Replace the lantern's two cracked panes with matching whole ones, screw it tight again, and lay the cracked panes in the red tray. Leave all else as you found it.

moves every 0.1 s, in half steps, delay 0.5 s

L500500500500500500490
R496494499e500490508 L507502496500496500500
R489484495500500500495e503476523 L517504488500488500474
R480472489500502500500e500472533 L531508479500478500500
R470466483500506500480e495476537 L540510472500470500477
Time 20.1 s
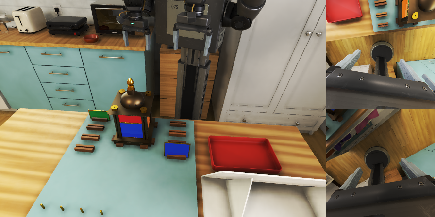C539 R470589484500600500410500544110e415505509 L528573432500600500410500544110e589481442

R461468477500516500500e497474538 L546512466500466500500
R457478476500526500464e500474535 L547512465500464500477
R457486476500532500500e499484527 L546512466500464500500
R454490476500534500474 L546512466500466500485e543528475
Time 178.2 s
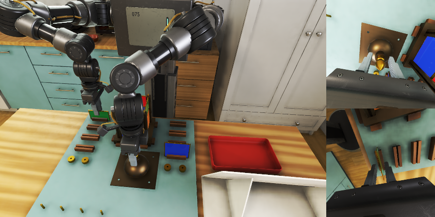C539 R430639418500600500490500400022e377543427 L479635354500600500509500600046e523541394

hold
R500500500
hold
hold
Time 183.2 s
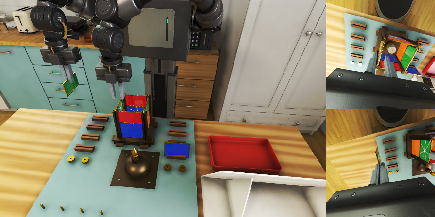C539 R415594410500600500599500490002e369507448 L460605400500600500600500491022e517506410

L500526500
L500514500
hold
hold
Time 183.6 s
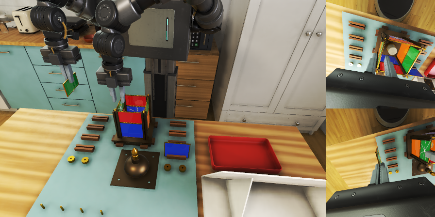C539 R415594410500600500599500490002e369507448 L460611400500600500600500491022e516510408

L501500501500502500478
hold
hold
L500498500
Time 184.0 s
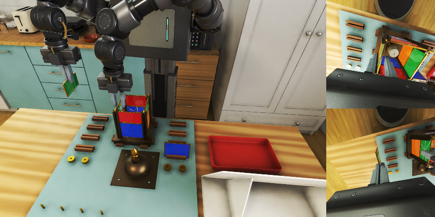C539 R415594410500600500599500490002e369507448 L460614400500600500600500491022e515513407

hold
hold
hold
L500488500
L500474500
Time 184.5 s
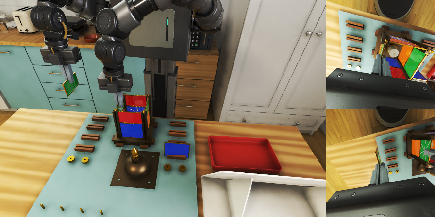C539 R415594410500600500599500490002e369507448 L460614400500600500599500490002e515512407

L500456500
L501442501
L501426501e514450526
L507418498500498500500
L529436489497488500500
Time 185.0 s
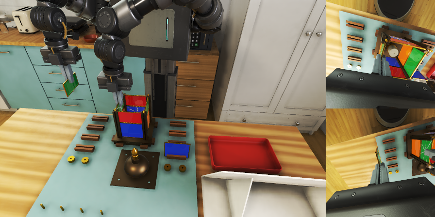C539 R415594410500600500599500490002e369507448 L460612400500600500599500490002e516511408

R503498500 L556466479494476500500
R521498495 L578488467493468502500
R542498490 L588500462493464502500
R569498485 L592504463493464502500e579492484
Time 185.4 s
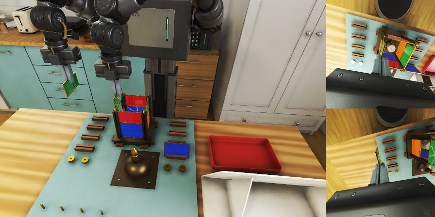C539 R415594410500600500599500490002e369507448 L460597400500600500600500490002e519501413

R587496480 L594504465493464502500e579492489
R600494479 L590502466492464503500
R608494478 L591502465492462503500
R610496477e595492458 L590504466493464504500
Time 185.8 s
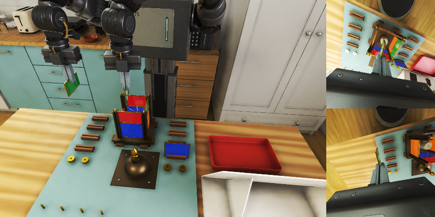C539 R419593409500600500599500490002e372507446 L474593394499600495599501511002e533498410

R607498477e595492463 L591506465493464504500
R590504480 L590506466492464506500
R570510487 L590508469492464506500
R539518493 L588514473492466506500e578512508
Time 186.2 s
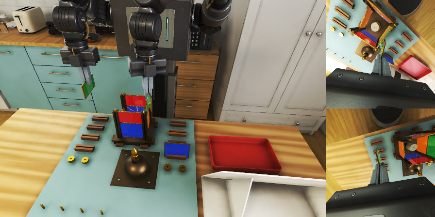C539 R438593405500600500599500490002e388505436 L493594386499599489593505537002e550497407

R516522498 L588518476489466506500e585524506
R503518500 L591522476482468508500e596540503
R500510500 L597528479479470508500e602548505
R503504500 L601532480478472509500e609562509
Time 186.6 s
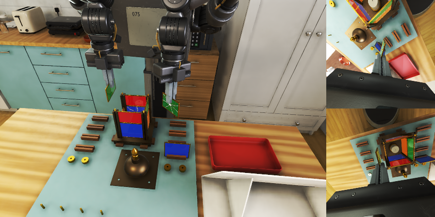C539 R458593400499600500599501490002e405505429 L512595379498599484580512559002e568499407

L603536484478472512500
L600538484476474513500
L597538487476474513500e609580539
L596538489476474513500e608588549
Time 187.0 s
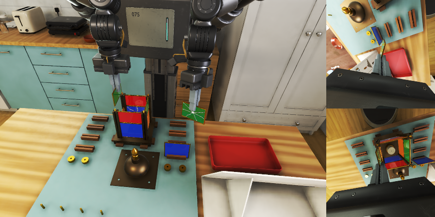C539 R460597400500600500599500490002e407507427 L531600374497596472563523574002e587507408

L597540487478474515500e605594563
L600540484478474518500e604602582
R500500500 L601540486478476518500
L597538487477476519500
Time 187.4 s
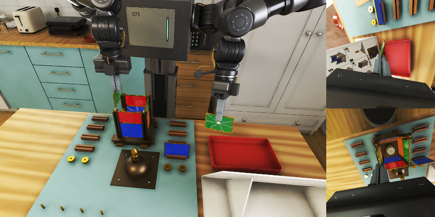C539 R460597400500600500599500490002e407508427 L553608370495590456545541579002e611522414

L590540489478478520500
L569550491482484516500
L549558494488490510500
L525554496
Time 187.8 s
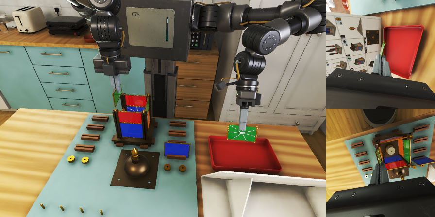C539 R460597400500600500599500490002e407508427 L573616367494581442524558578002e632542430

L508540497
L499520499
L497508500500500500500
hold
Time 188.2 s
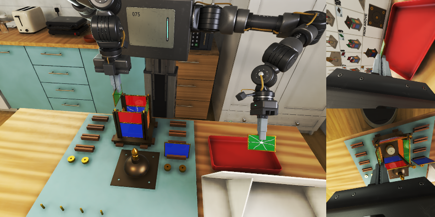C539 R460597400500600500599500490002e407508427 L589627365494573432507569572002e643555448

hold
hold
hold
L497498500
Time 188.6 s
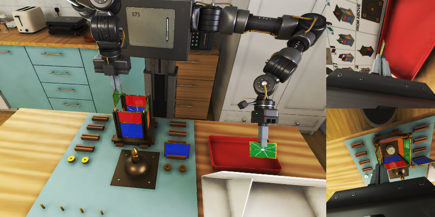C539 R460597400500600500599500490002e407508427 L591633365494572431507569572002e643557449

hold
L497498500
hold
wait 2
R499502501500498500500
